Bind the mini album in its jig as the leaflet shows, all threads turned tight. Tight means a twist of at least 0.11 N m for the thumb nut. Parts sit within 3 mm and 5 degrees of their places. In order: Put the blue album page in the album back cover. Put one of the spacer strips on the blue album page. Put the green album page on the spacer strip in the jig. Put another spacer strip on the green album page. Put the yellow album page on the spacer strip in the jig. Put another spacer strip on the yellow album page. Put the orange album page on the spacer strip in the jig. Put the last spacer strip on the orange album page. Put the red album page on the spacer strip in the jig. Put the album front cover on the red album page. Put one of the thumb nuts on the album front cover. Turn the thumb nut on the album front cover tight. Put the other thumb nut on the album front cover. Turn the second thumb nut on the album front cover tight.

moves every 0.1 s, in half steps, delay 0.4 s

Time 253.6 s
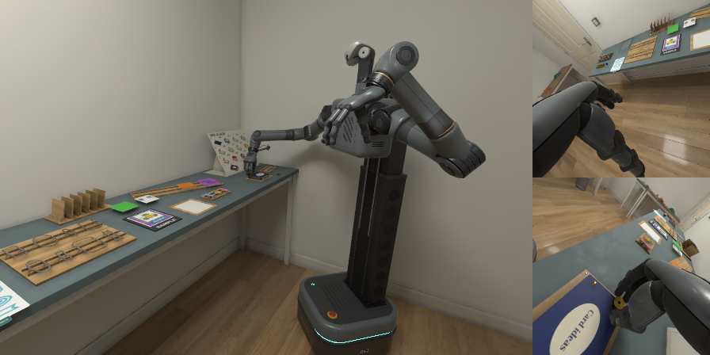C516 R480606652500600500473500404023t517527623i525567624m506566624r487542561e570543672 L554521422499600500597501525096t517513622i529394623m506393625r482393621e642535438

hold
Rr500500501
Rt500504500i500496500m500496500
R500502500t500509500m500491500
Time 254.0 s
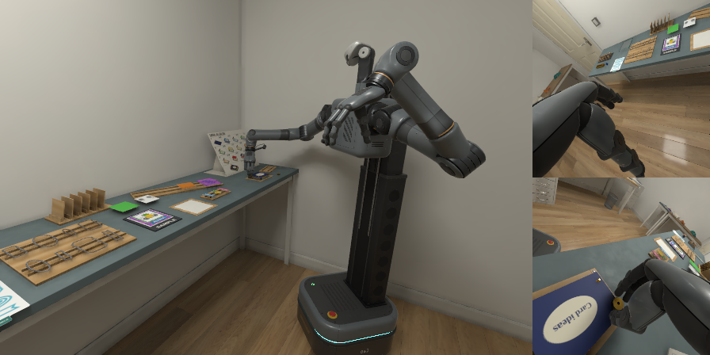C516 R480606652501600500490500401025t517527623i525567624m506567624r487541565e565543670 L554521422499600500597501525096t517513622i529394623m506393625r482393621e642535438

R500504500t500503500i500496500m500496500
R500506500t500503500i500501500m500496500
Rt501512496i499493498m500495497r500500499
Rt503527489i499486495m500488494r500500497
R500504500500514500500t505537482i498480492m500483491
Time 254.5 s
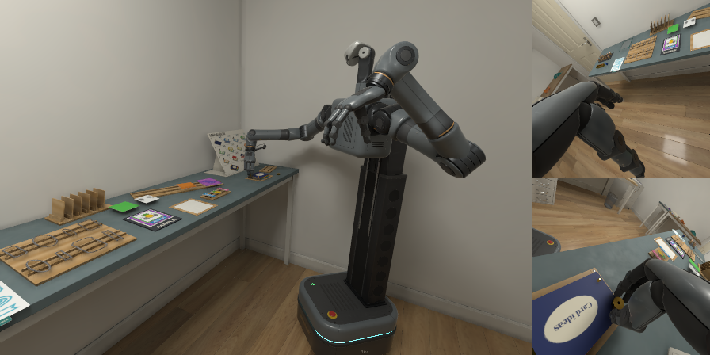C516 R480606652501600500490500401018t517530623i525565625m506563624r487540566e565543670 L554521422499600500597501525096t517513622i529394623m506393625r482393621e642535438

R503504500500540500500t506535483m500484492r500500497
R504504501500568500500i498480493r500500497
R504504501501590499500t508534483i498479492m500488494r500500497
R506504500501600499500r500500497
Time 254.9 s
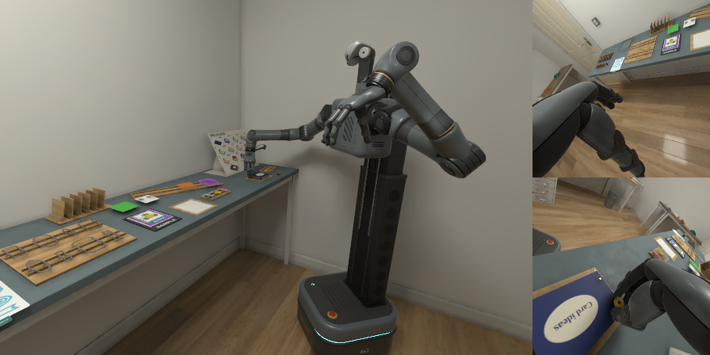C516 R480606652501600500489500401012t516534622i525563624m506560623r487540564e565543670 L554521422499600500597501525096t517513622i529394623m506393625r482393621e642535438

R506506500500600500500
R504506499500596500500t508532484m500489495r500501497e565514497
R503504497500594500500
R501504496500594500500t507531485m500491496e542574457
